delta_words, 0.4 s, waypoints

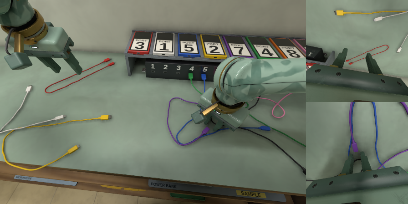R 185 395 224, 8 99 8, -68 0 73, 21. L -244 258 325, 3 97 26, -100 0 10, 55. Base. Head 6 52. Camera 1230, 0 78 62, 100 0 0

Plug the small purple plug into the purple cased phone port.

R left 20 down 5 near 19 tipaway 0 close 1 L away 1 B500500500 E501500
